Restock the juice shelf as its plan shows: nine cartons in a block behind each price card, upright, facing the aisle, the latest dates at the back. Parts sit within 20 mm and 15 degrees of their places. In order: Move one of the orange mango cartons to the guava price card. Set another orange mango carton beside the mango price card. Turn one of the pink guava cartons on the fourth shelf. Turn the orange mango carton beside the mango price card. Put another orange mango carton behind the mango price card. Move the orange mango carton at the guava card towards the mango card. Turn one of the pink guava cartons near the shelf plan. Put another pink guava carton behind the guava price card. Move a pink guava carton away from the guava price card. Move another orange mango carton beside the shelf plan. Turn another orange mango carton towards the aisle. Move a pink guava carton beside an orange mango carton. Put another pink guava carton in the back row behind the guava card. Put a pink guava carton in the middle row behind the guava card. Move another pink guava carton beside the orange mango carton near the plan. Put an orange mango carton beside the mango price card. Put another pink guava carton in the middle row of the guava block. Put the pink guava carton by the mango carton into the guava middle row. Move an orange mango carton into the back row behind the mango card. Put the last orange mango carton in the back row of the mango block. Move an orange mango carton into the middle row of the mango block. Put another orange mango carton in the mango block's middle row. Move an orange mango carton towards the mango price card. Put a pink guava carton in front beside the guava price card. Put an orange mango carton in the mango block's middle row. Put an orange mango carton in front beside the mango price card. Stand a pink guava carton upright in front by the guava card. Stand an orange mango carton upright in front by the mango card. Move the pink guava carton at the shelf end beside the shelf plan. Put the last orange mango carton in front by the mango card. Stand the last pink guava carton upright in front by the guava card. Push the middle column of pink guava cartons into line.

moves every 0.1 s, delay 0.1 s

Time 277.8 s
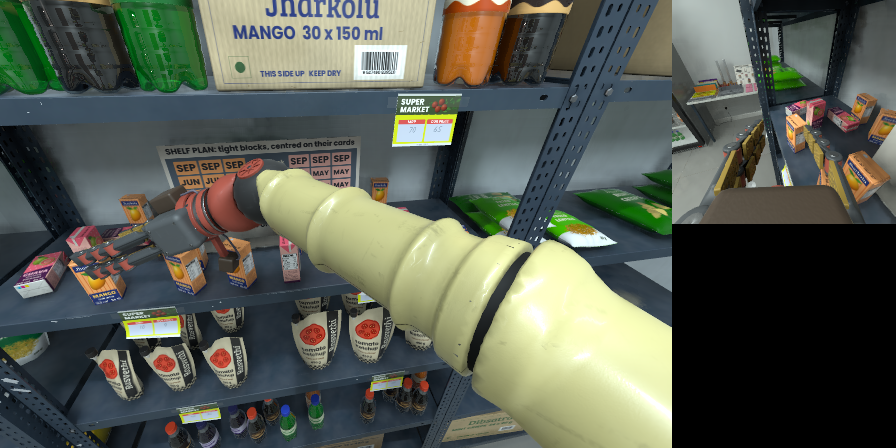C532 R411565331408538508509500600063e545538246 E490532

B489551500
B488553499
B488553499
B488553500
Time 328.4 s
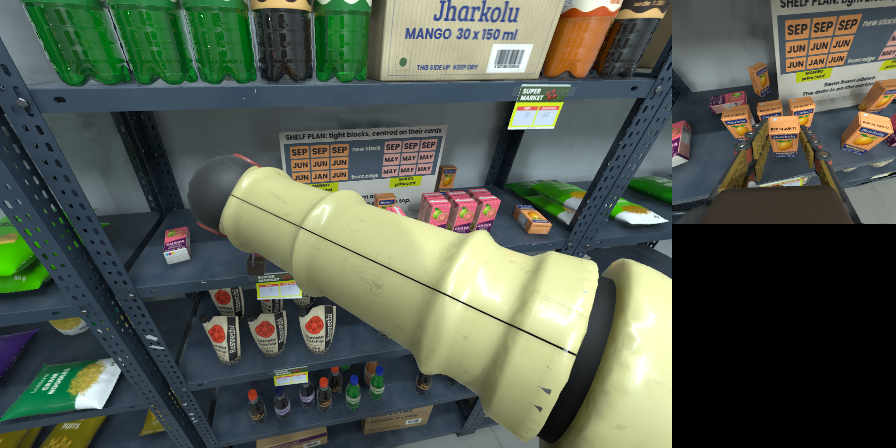C532 R467574367496559580600499506045e548537241 E490532

R496498498
R499497499500498500500
hold
hold
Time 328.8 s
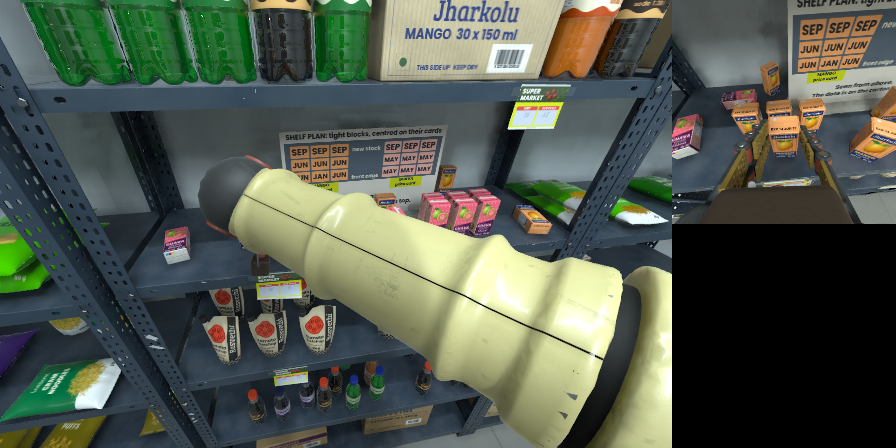C532 R465574367490559580599500513045e549537240 E490532

hold
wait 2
R499501501501497500500
R496505503501495500500
R497508506
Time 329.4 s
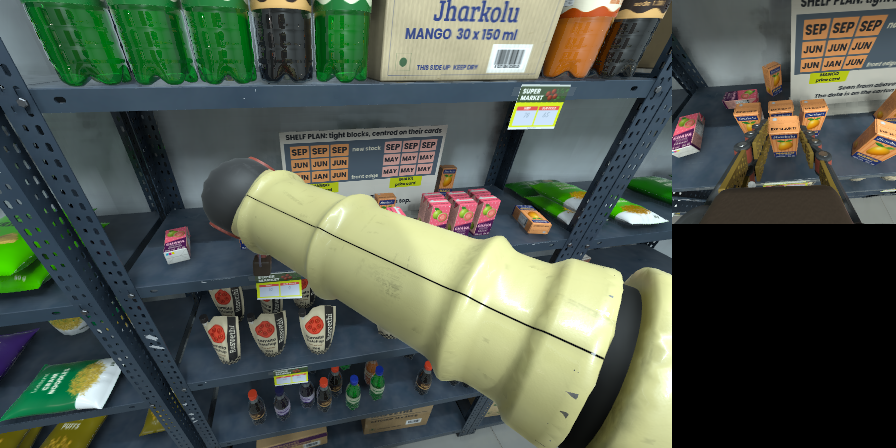C532 R464575367488559580599499516045e549537240 E490532

R499508507500499500513
R500505504
hold
hold
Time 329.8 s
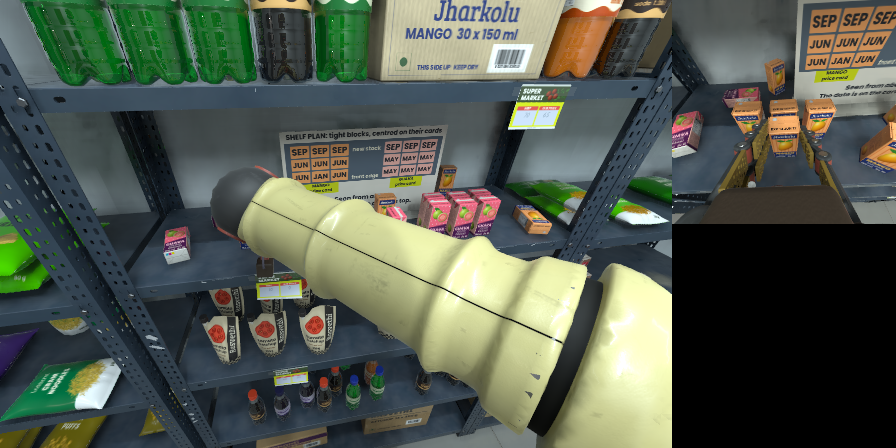C532 R463578370486558580598499517045e548537241 E490532

hold
hold
hold
hold
R502495494500500500510
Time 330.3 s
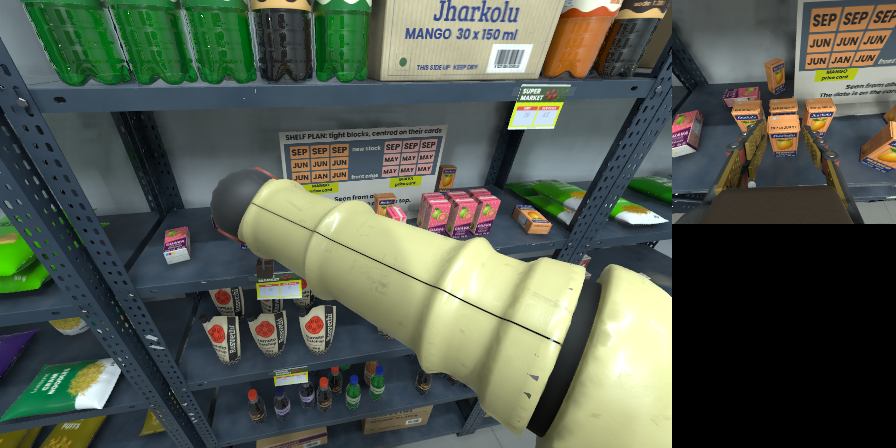C532 R463578370486559580598499517058e548537241 E490532

R503491489
R506487486500502500500
R509485485500503501500
R515487488500506501500
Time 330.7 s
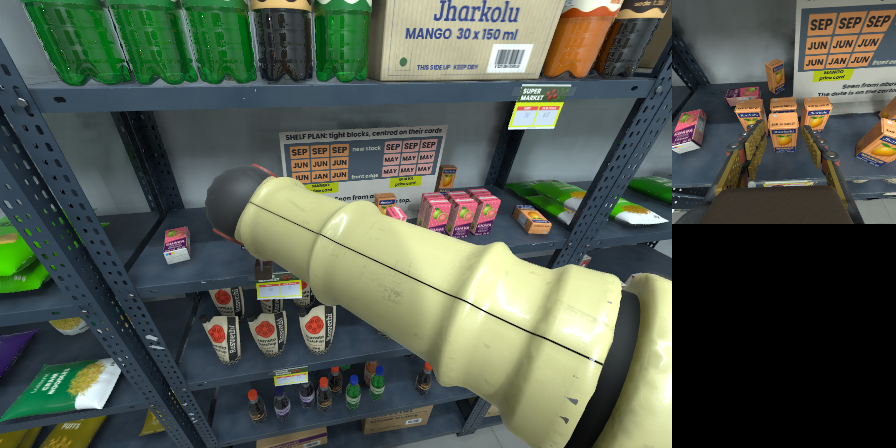C532 R464575366487559580599499516061e550537239 E490532

R523490492500510501500
R534493497499514500500
R544497500499517500500
R548499501500518500500
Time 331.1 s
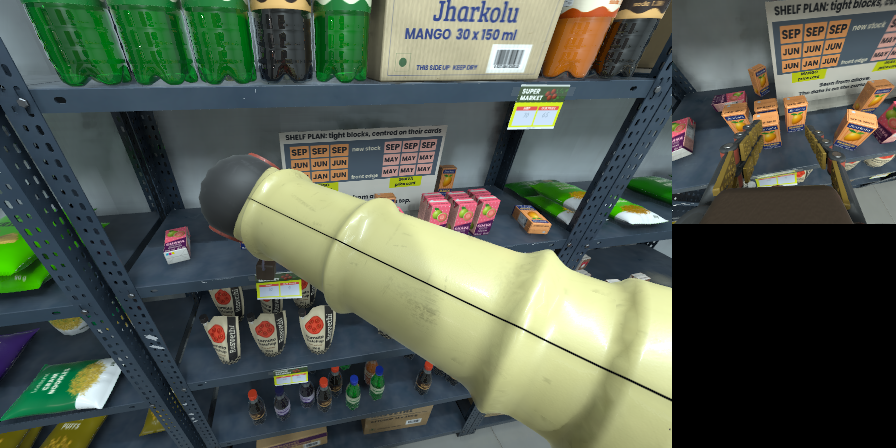C532 R474571363498559581600500503068e553538237 E490532

R546500500500518500500
R538500500500515500500
R528500500499511499500
R516500500499506499500
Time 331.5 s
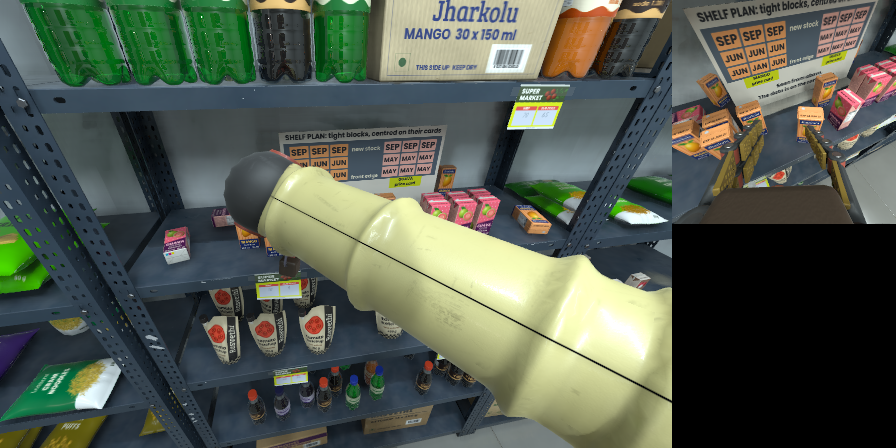C532 R492572363517559579598501478068e554538235 E490532

hold
hold
hold
hold
